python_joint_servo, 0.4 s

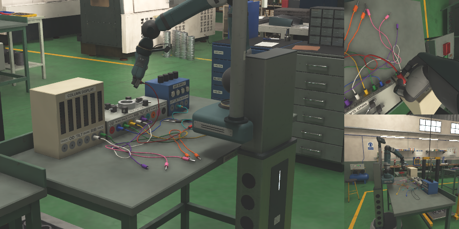R joints -39 -4 123 42 -83, 389 230 264, 53 -33 -78, -28 80 -54, 1, tips 18 33 106, 19 54 108, 6 45 62. Torso joints 665. Base. Camera -1111 1775 767, 62 -73 -28, -76 -65 0
arm.servo_j([-0.689, -0.079, 2.151, 0.728, -1.452])
arm.gripper.move(0.001)
arm.move_thumb(0.018, 0.033, 0.106)
arm.move_index(0.019, 0.054, 0.108)
arm.move_middle(0.006, 0.045, 0.062)
torso.move(0.665)
base.move(0.000, 0.000, 0.000)

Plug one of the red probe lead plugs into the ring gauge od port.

arm.servo_j([-0.655, 0.134, 2.207, 0.458, -1.393])
arm.gripper.move(0.000)
arm.move_thumb(0.020, 0.054, 0.095)
arm.move_index(0.025, 0.030, 0.086)
base.move(0.000, 0.000, -0.001)
